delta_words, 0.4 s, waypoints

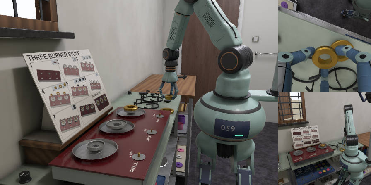R 184 320 1287, 0 100 1, -42 1 -91, 50, tips 0 -31 146, 28 17 146, -29 17 146. Base. Camera 408, 0 23 97, 100 0 0

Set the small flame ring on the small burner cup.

R left 52 up 13 near 144 tipnear 1 close 15t500514495i484491494m516490494 B500500500
